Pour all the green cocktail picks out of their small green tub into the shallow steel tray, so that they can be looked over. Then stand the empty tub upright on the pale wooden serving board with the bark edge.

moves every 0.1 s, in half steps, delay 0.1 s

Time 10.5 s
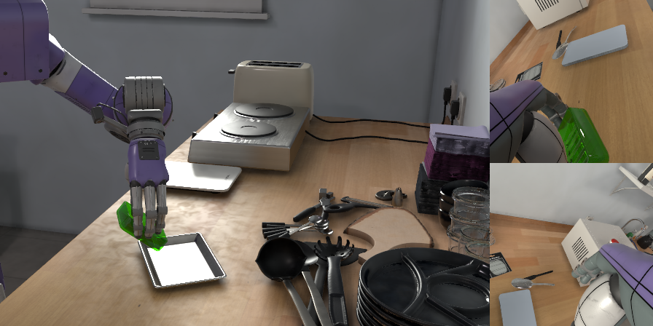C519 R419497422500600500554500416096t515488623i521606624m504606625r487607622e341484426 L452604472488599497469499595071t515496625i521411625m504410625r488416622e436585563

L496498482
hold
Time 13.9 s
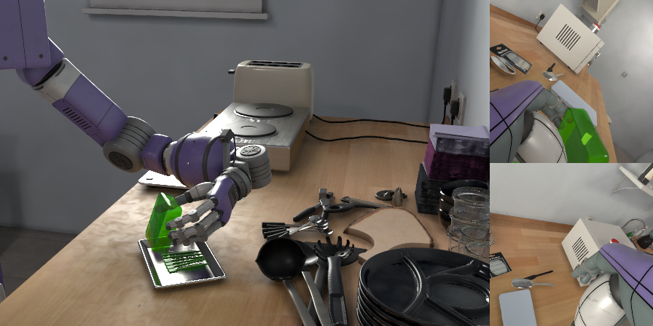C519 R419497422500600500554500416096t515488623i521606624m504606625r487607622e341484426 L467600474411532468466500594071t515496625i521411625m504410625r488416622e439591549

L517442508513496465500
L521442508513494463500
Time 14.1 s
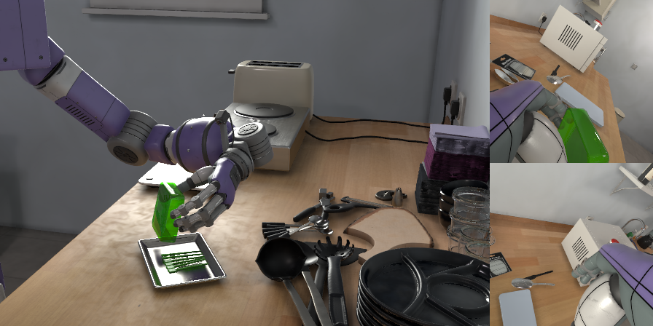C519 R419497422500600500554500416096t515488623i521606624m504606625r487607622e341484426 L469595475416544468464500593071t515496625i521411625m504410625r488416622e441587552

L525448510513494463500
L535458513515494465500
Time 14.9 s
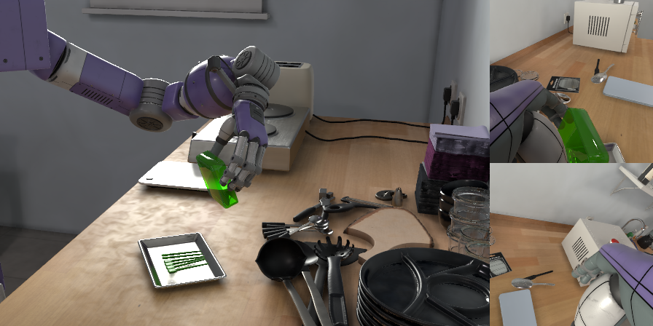C519 R419497422500600500554500416096t515488623i521606624m504606625r487607622e341484426 L489585482451584476456500590071t515496625i521411625m504410625r488416622e450573558

L570500522519492466500
L571500520517492465500
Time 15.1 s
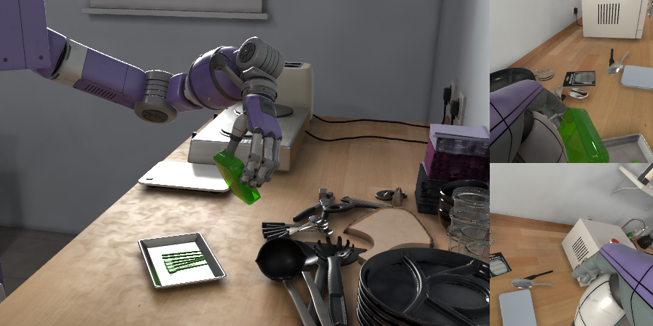C519 R419497422500600500554500416096t515488623i521606624m504606625r487607622e341484426 L497585484464591482454499589071t515496625i521411625m504410625r488416622e452568558

L573502520519492466500
L575504520519494466500
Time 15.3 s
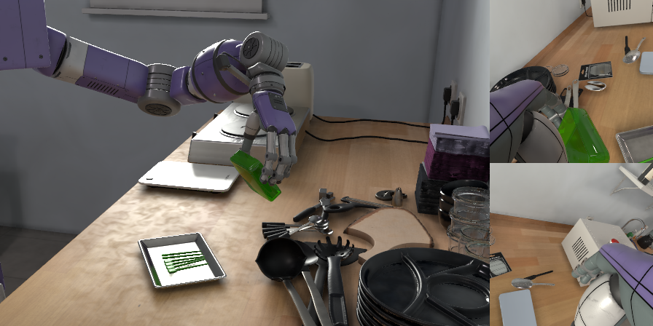C519 R419497422500600500554500416096t515488623i521606624m504606625r487607622e341484426 L505585487476596487451500587071t516496625i521411625m504410625r488416622e453565559

L576504523521494466500t500488500
L576506523521492466500
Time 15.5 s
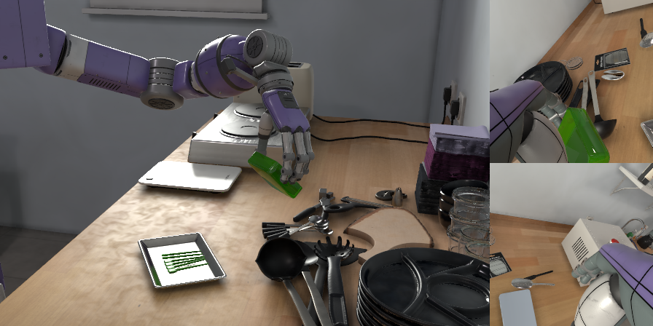C519 R419497422500600500554500416096t515488623i521606624m504606625r487607622e341484426 L515586490491599495449500586071t516496625i521411625m504410625r488416622e456560558

L577506521521492466500
L577508521521492466500
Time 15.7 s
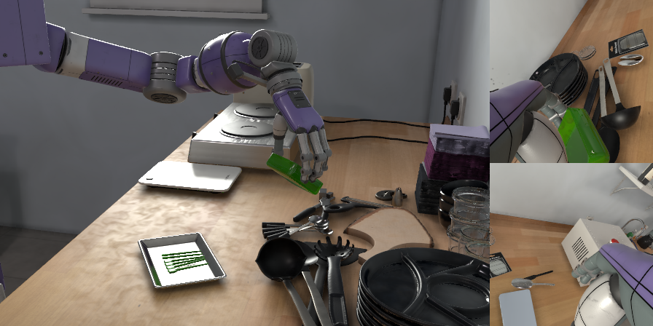C519 R419497422500600500554500416096t515488623i521606624m504606625r487607622e341484426 L524586493503600503446499584071t516496625i521411625m504410625r488416622e457557557

L578508521521494466500
L580512521521494468500
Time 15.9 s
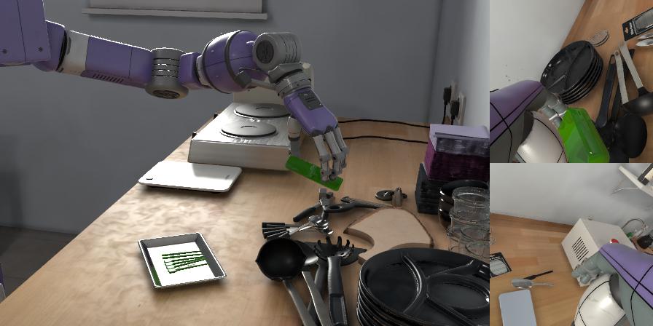C519 R419497422500600500554500416096t515488623i521606624m504606625r487607622e341484426 L530587495512599509444499583071t516496625i521411625m504410625r488416622e458556557

L580516521521494470500
L577528521519494471500t499488500
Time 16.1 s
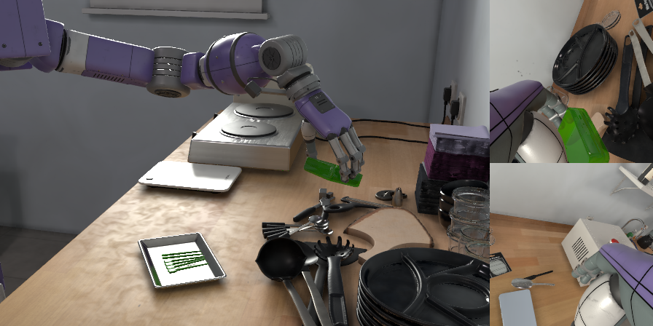C519 R419497422500600500554500416096t515488623i521606624m504606625r487607622e341484426 L542588498526595519442499581071t516496625i521411625m504410625r488416622e459556552

L571542520516494475500
L565556518514494481500
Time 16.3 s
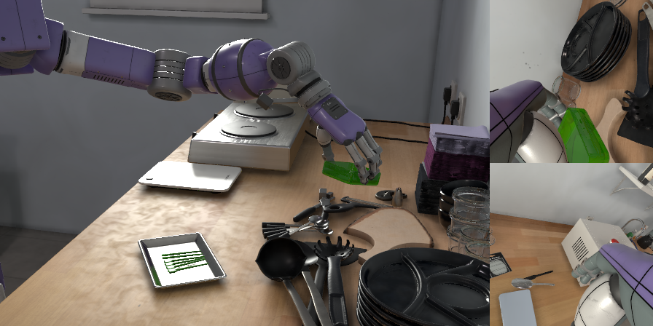C519 R419497422500600500554500416096t515488623i521606624m504606625r487607622e341484426 L548590500532591524441500580071t516496625i521411625m504410625r488416622e460557550

L559564515509496485500
L555566515507498489500
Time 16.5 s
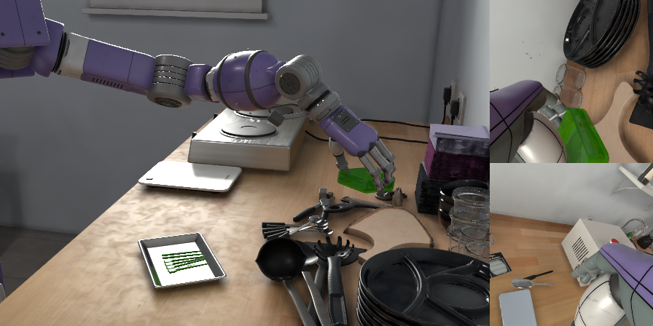C519 R419497422500600500554500416096t515488623i521606624m504606625r487607622e341484426 L555595503538588530439500579071t515496625i521411625m504410625r488416622e460559545

L549564514507498489500
L535548509507498491500
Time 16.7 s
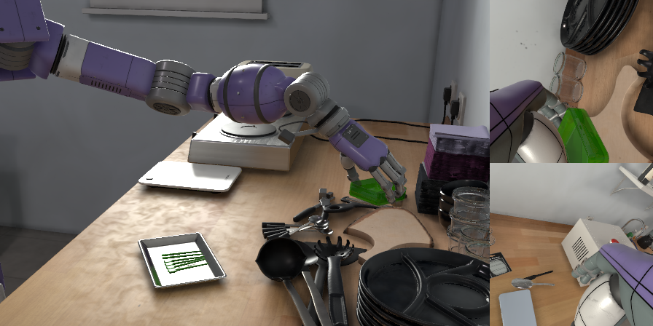C519 R419497422500600500554500416096t515488623i521606624m504606625r487607622e341484426 L563603505542585533438500578071t515496625i521411625m504410625r488416622e461561536

L522534504
L512516499502500498500
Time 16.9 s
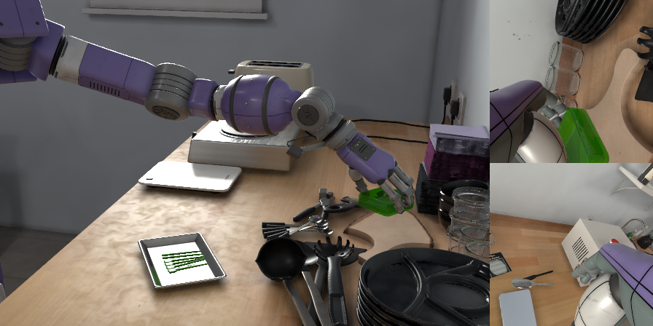C519 R419497422500600500554500416096t515488623i521606624m504606625r487607622e341484426 L566607506544583535438500578071t515496625i521411625m504410625r488416622e462562534

hold
hold
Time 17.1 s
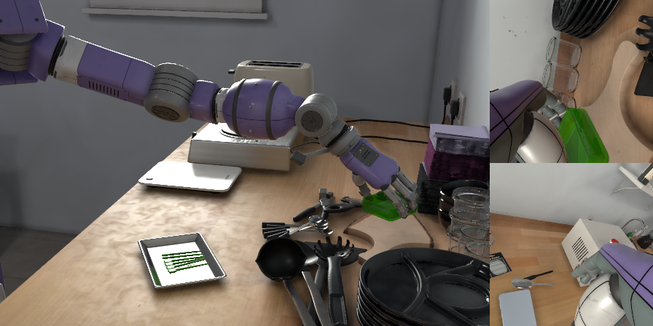C519 R419497422500600500554500416096t515488623i521606624m504606625r487607622e341484426 L567609506544582536438500578071t515496625i521411625m504410625r488416622e462561530

L498502500
hold
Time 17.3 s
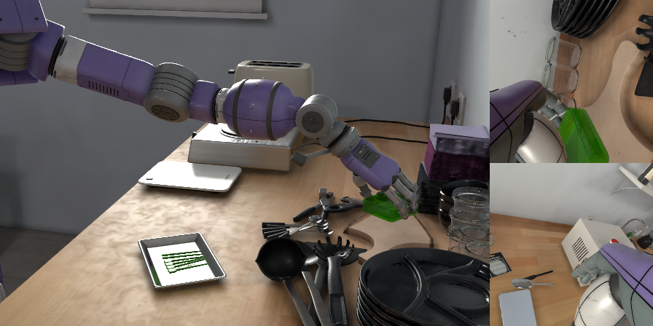C519 R419497422500600500554500416096t515488623i521606624m504606625r487607622e341484426 L567609506545582536438500578071t515496625i521411625m504410625r488416622e462561530

hold
L500510500
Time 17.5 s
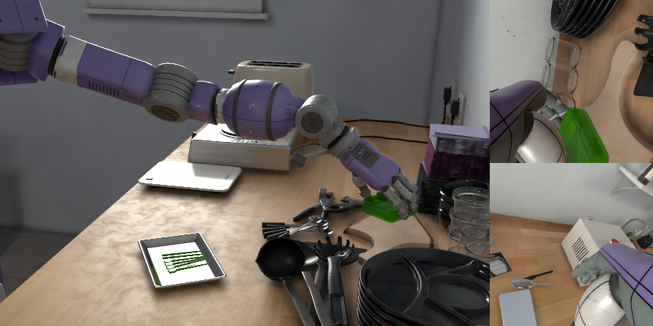C519 R419497422500600500554500416096t515488623i521606624m504606625r487607622e341484426 L567609506545582536438500578071t515496625i521411625m504410625r488416622e462561530

L500520500
L500532500
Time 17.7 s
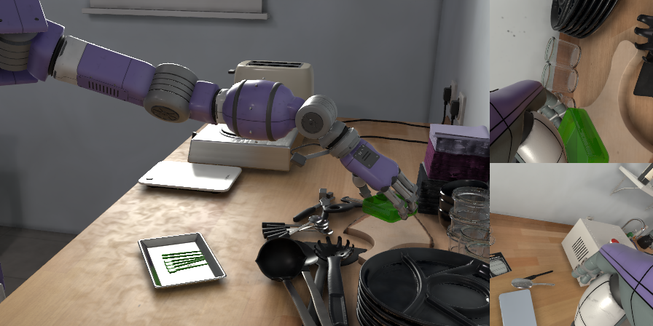C519 R419497422500600500554500416096t515488623i521606624m504606625r487607622e341484426 L567610506544582536437500578071t515496625i521411625m504410625r488416622e462561529

L500534500
L500528500
